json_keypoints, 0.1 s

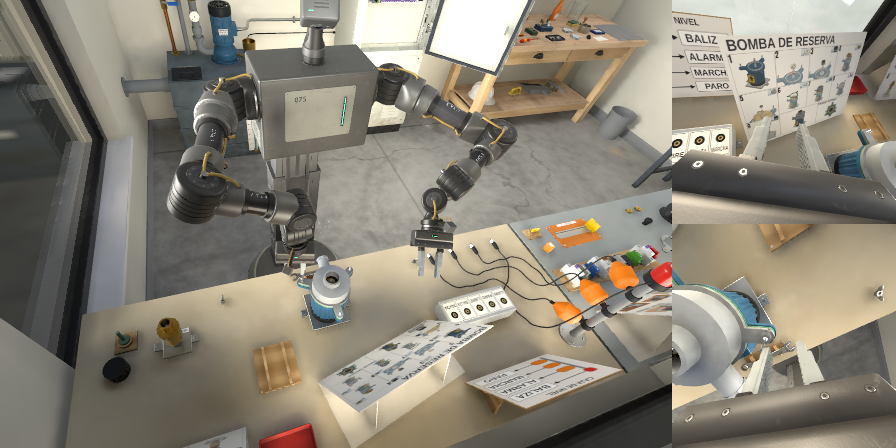R 438 -166 168, 0 0 -100, -30 -95 0, 33. L 617 179 260, 73 -31 -61, -39 -92 0, 36. Base. Camera 985 -349 1082, -57 31 -76, 36 93 11
{"right": {"points": [438.6, -166.3, 288.3, 446.5, -140.5, 168.4, 430.3, -191.3, 168.2]}, "left": {"points": [529.6, 216.1, 332.7, 606.3, 153.3, 259.5, 628.0, 204.6, 259.5]}, "base": [0.0, 0.0, 0.000]}

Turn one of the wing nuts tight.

{"right": {"points": [460.0, -159.0, 288.2, 465.5, -132.7, 168.2, 452.7, -184.8, 168.2]}, "left": {"points": [530.0, 216.2, 332.5, 606.6, 153.3, 259.3, 628.4, 204.7, 259.3]}}
